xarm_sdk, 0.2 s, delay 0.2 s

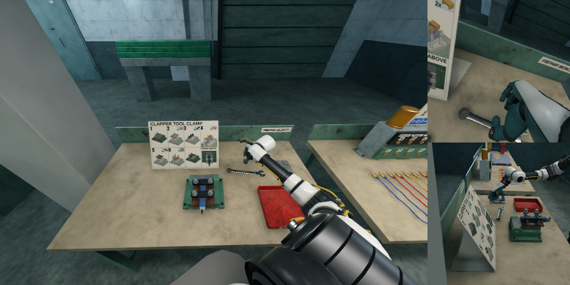R 458 -511 946, 10 29 -95, 74 -66 -12, 20, tips 16 22 107, 17 71 107, 6 44 74, -10 41 66, -21 39 59. Base. Camera 62 -52 1568, 65 -41 -65, -53 -85 0
arm.set_servo_cartesian([457.6, -511.3, 945.9, -172.6, -16.2, 46.0])
arm.set_gripper_position(178)
arm.move_thumb(16.4, 22.0, 106.6)
arm.move_index(16.9, 70.5, 106.7)
arm.move_middle(6.1, 43.8, 74.1)
arm.move_ring(-10.0, 40.7, 65.5)
arm.move_little(-21.2, 39.1, 59.3)
base.move(0.0, 0.0, 0.0)

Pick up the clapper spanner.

arm.set_servo_cartesian([424.3, -518.1, 918.0, -179.9, -0.7, 50.5])
arm.set_gripper_position(138)
arm.move_thumb(16.8, 27.0, 105.5)
arm.move_index(17.9, 65.1, 106.4)
arm.move_middle(6.1, 43.5, 73.6)
arm.move_ring(-10.0, 40.5, 65.3)
arm.move_little(-21.4, 39.4, 58.6)
base.move(0.0, -0.2, 0.0)
